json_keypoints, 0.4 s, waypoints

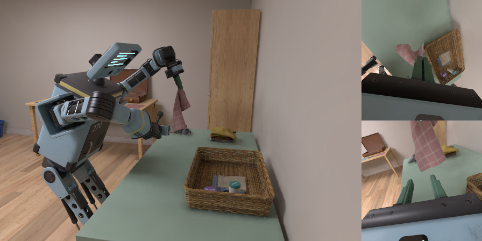R 468 26 215, 11 97 -23, 99 -12 -1, 41. L 521 190 426, 39 0 -92, 75 -59 31, 2. Base. Camera 811 -1305 622, -18 95 -25, 98 19 1
{"right": {"points": [454.7, -90.1, 242.7, 438.0, 29.5, 215.5, 498.4, 22.4, 215.1]}, "left": {"points": [474.3, 189.6, 537.0, 528.9, 183.3, 429.7, 512.4, 196.3, 422.8]}, "base": [0.0, 0.0, 0.000]}

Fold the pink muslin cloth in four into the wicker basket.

{"right": {"points": [459.3, -92.3, 247.3, 437.3, 26.1, 218.9, 497.9, 21.8, 218.6]}, "left": {"points": [476.8, 204.7, 537.3, 526.9, 183.0, 429.9, 515.1, 199.8, 423.2]}, "base": [0.3, -0.2, 0.000]}
